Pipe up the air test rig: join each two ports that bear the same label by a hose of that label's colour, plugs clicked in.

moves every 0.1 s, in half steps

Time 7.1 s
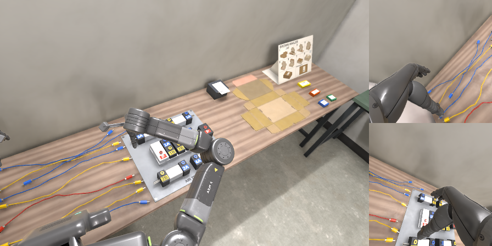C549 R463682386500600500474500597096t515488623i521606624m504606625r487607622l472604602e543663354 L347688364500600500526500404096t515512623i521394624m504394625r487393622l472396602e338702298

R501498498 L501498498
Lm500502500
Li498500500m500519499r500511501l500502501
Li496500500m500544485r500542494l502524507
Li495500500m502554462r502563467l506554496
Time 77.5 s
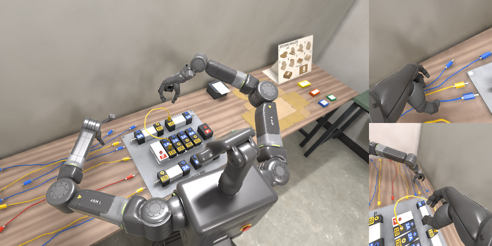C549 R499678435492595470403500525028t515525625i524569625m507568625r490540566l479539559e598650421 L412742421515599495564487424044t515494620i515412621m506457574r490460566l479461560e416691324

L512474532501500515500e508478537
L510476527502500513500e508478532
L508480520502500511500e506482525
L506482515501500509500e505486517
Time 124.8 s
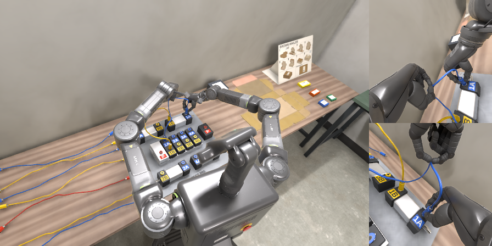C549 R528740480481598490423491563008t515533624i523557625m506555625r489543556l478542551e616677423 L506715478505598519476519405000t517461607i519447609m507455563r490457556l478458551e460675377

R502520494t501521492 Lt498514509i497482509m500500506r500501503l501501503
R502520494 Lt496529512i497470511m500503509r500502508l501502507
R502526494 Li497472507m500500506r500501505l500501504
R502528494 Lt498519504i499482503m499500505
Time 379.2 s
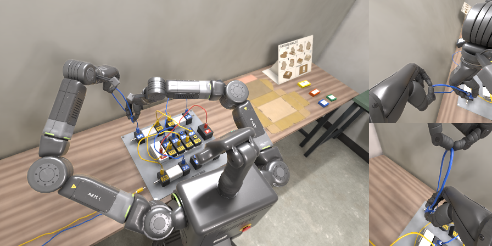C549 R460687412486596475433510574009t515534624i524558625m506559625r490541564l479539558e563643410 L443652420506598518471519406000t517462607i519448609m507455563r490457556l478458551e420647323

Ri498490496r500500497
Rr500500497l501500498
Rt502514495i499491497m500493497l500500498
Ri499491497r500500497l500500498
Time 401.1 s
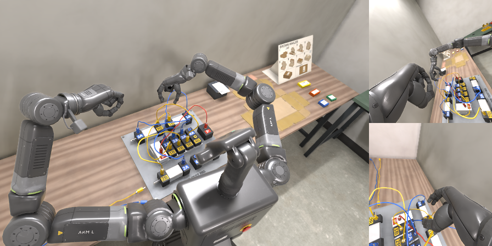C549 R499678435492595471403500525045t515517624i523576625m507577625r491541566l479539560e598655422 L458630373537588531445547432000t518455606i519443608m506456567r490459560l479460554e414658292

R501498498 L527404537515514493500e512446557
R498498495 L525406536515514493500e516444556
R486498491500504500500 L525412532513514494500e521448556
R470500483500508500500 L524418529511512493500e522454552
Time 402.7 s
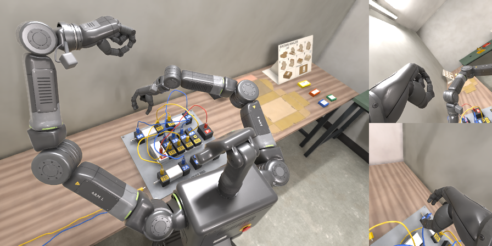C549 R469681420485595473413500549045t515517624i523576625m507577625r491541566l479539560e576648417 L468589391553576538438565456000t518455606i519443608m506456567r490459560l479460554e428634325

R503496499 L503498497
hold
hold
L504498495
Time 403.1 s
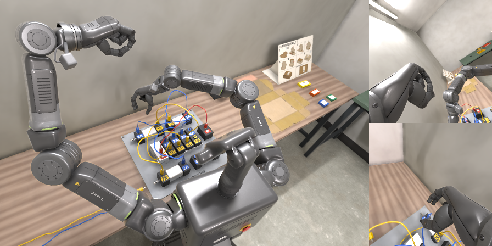C549 R469681420485595473413500549045t515517624i523576625m507577625r491541566l479539560e576648417 L468589390553576538438565456000t518455606i519443608m506456568r490459560l479460554e428634325

hold
L506498496
hold
hold
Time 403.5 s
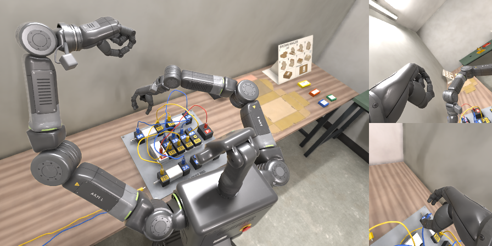C549 R469681420485595473413500549045t515517624i523576625m507577625r491541566l479539560e576648417 L468589390553576538438565456000t518455606i519443608m506456567r490459560l479460554e427634325

R525496509500496500500e518498504 L502520494497498501500
R550494521500488500500e540508512 L501546492497496501500t499505503i499497502m500500502r500500501l500500501
R577490535500482500500e559518518 L498576489495494502500t498519508i498486506r500501503l500500502
R594490541500478500500e569526520 L496596488494494504500t497530510i497478507m500500502r500501505
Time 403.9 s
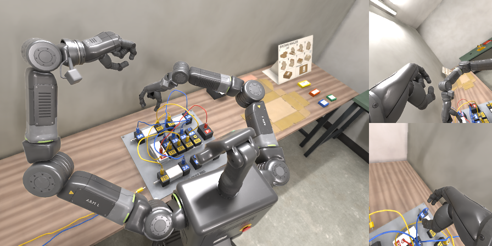C549 R480680426487595472409500541045t515516624i523576625m507577625r491541566l479539560e583649419 L467601388551577538439563452006t516467611i517434612m506456569r491459562l478460556e422641320

R599488543500476500500e566526517 L494606485492492504500t497529506i497478506m500500505l500500502
R592490538500476500500e557524511 L494608485492492504500t499517502m500500505
R570490529500482500500 L494606485492492504500t500508500l500500502
R548490521500488500500 L495604483494494504500i500498500
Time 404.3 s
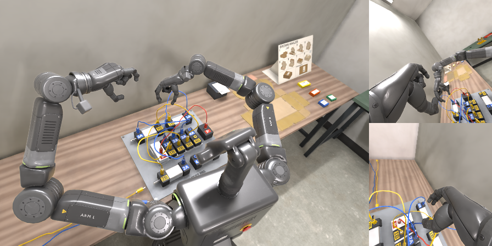C549 R497678433491595471404499527045t515516624i523576625m507577625r491541566l479539560e597654422 L466624386547580537441559446039t515490616i515416616m506456574r490460565l478460558e415655308

R525498509 L495606483492492504500l501501502
R509498503 L494606485492492504500
L494606485492492504500
L494608485494492504500
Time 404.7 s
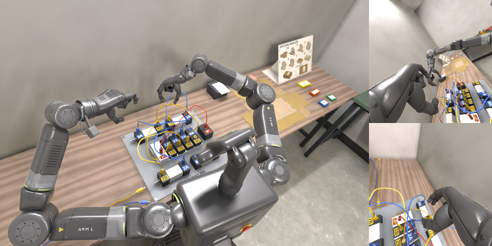C549 R499678435492595470403500526045t515516624i523576625m507577625r491541566l479539560e598655422 L464647382543583535443555439039t515491616i515416616m506456574r491460566l479461560e412666295

L494604485492492504500
L493604483492492506500
L491604478489488507500
L486602472487486506500
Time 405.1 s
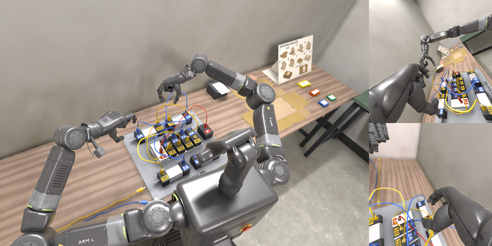C549 R499678435492595470403500526045t515516624i523576625m507577625r491541566l479539560e598655422 L461670378537587533446549431040t515491616i515416616m506456574r491460566l479461560e414673282

L483598464485482507500
L476594458482480509500
L471590454480478510500e526514431
L466584450479476512500e529514436
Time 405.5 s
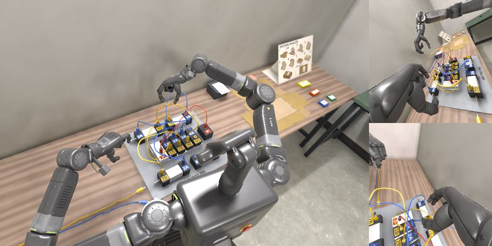C549 R499678434492595470403500526045t515516624i523576625m507577625r491541566l479539560e598655422 L455691369528593525455536418040t515491616i515416616m506456574r491460566l479461560e419676267

L460580450476474513500
R503498499500498500500 L453576452476472513500
L448578454476472513500
R502498501500500500500 L444576455476474513500
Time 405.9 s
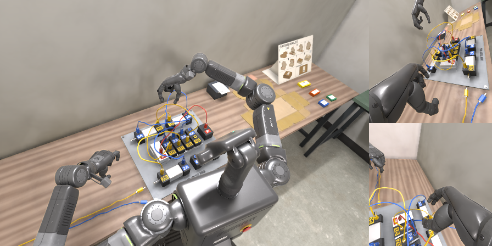C549 R499678434492595470403500525045t515516624i523576625m507577625r491541566l479539560e598655422 L444708358516598514471518406040t515491616i515416616m506456574r491460566l479461560e426677255

L444576453476474513500
L448576450476472513500e526494467
L464576445476472513500
L482576441477474511500
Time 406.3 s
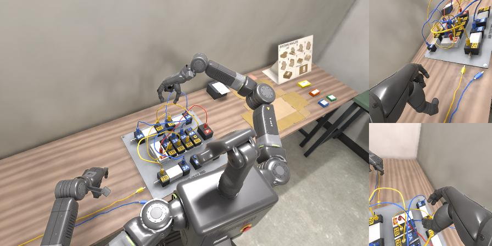C549 R499678434492595470403500525045t515516624i523576625m507577625r491541566l479539560e598655422 L435725346506600499490499401040t515491616i515416616m506456574r491460566l479461560e432675247

R504500499 L500572439477474511500
L510566442479476512500
L504550457484482509500
L495534473489488507500e508498496
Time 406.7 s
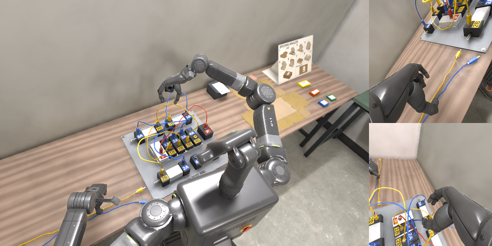C549 R499678434492595470403500525045t515516624i523576625m507577625r491541566l479539560e598655422 L435738335501599486505486401040t515491616i515416616m506456574r491460566l479461560e437671242

L493516489
hold
L501496503500500500500
hold
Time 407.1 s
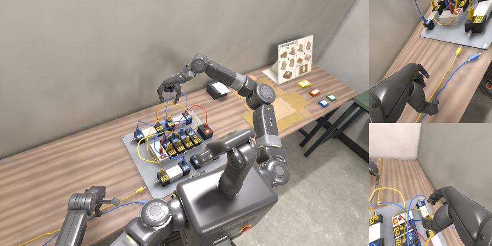C549 R499678434492595471403500525045t515516624i523576625m507577625r491541566l479539560e598655422 L434739334501599484507484401040t515491616i515416616m506456574r491460566l479461560e438671242

L502498501t500497496i500503496
L502506501t501492491i501508491
L502514501t502488491i502512492
L502524501t502490495i502511496
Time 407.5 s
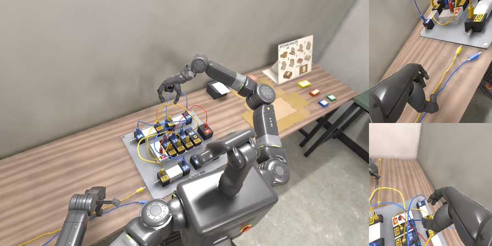C549 R499678434492595470403500525045t515516624i523576625m507577625r491541566l479539560e598655422 L434741334501599484507484401024t516481607i516426608m506456574r491460566l479461560e437671242

L499534502t501491498i501509499
L487544506t501491500i501510500
L480550508i501505500
L490552505500502500500i501505500
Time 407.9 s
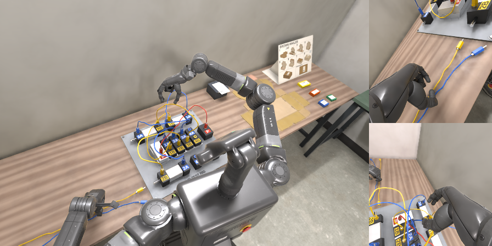C549 R499678434492595470403500525045t515516624i523576625m507577625r491541566l479539560e598655422 L431751335501599484507484401010t517471607i518436608m506456574r491460566l479461560e434671246

L506550500t500502500i500501500
L518546498t500502499i501505499m500500498r500500499l500500499
L518538496t500499500i500501500m499500500r500500501l499500500e490510509
L511532498t500496500m500500501l500500501e491510507
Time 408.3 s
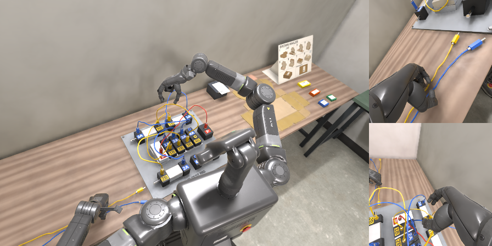C549 R499678434492595470403500525045t515516624i523576625m507577625r491541566l479539560e598655422 L434761335501599484506484401008t517471606i518439607m506457574r491460566l478461559e431672249

L504526499t500499500i499500500m500500501l500500501e492510512
L502522501t500498499i500503499m500500499r500500499l501500499
L502514501t500499500i499500500m500499500r499500500l500500499
L502510501t500498500i500501500m500499500r500500499
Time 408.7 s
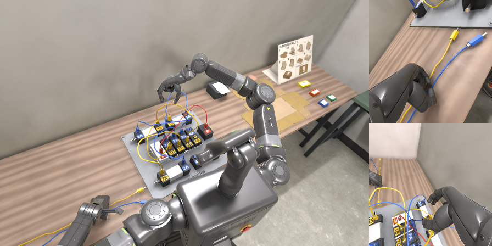C549 R499678434492595470403500525045t515516624i523576625m507577625r491541566l479539560e598655422 L434765335501599484506484401005t517468606i518440607m506456574r490460566l479461559e429674251

L502510501i500499500m500500501r500500501l500500501
Li500498501
hold
Li499497502
Lr500500499
Lt500498500i499500502
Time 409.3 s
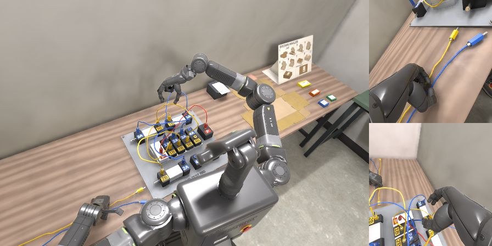C549 R499678434492595470403500525045t515516624i523576625m507577625r491541566l479539560e598655422 L434766335501599485506485401004t517467606i518440606m506456574r490460566l479461560e429674252

Lt500495500i500503502
hold
Li500504501
Lt500498500i500505500
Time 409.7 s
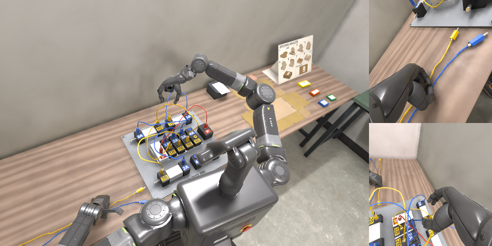C549 R499678434492595470403500525045t515516624i523576625m507577625r491541566l479539560e598655422 L434766335501599485506485401000t517463606i518443608m506457574r490460566l479461560e428674252

hold
Lt500498500i500499500
Lt500497500
Lt500497500
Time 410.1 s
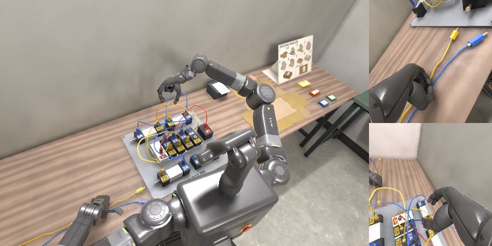C549 R499678434492595470403500525045t515516624i523576625m507577625r491541566l479539560e598655422 L434766335501599485506485401000t517460606i519444607m506456574r490460566l479461560e428674252

Lt500497501
L501500498t500496500
L503482499t500501500
L498458499t500499498i500503499m500500499r500500499l500500499
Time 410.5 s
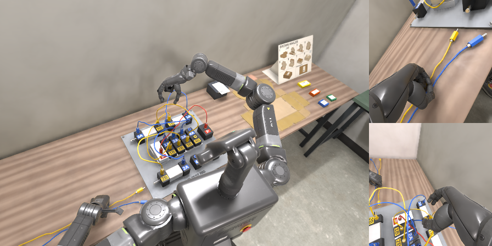C549 R499678434492595470403500525045t515516624i523576625m507577625r491541566l479539560e598655422 L434764335501599484506484401000t517459606i519443608m506456574r490460566l479461560e429674251

L482430504t501496497i501506497m500500497r500500497l500500497
L467410510t501493496i501508496l501500497e521490476
L466398513501502498500i501506497m500500497r500500497l501499497e520500479
L474392514503504499500t501496499i501503499m500500497r500500497l501499497e517502481
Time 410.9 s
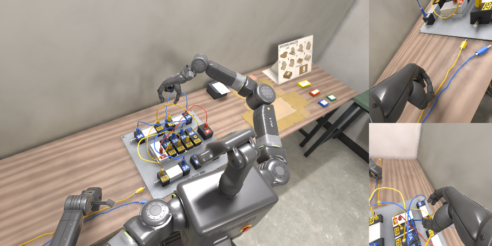C549 R499678434492595470403500525045t515516624i523576625m507577625r491541566l479539560e598655422 L428745337501599485505485401000t518457605i519446606m506456571r490460562l479460556e433672246

L489390513505506498500t500500501i500500501m500500497r500500497e514504484
L503390516508508496500t500501500m500500497r500500497l500500498e508506488
L516394516508512494500t500500499m500500497r499499498l500499499e503508499
L525394519511514493500t500499499m500500499r499498500e497514503
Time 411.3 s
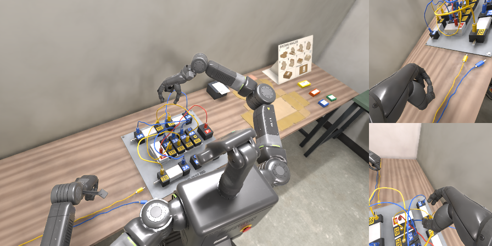C549 R499678434492595470403500525045t515516624i523576625m507577625r491541566l479539560e598655422 L429722340503600491498491400000t517458605i519446607m506456567r490459559l479459554e436673244

L536394523513516492500t500497499i500502499m500500501r500499501l500500501
L542396525515518493500t501494497i501505497m500499500r500499500l500501500
L546402527516522491500t501495498m500500497r500499497l500500498
L547404529518522489500t500499500i500501500m500500497
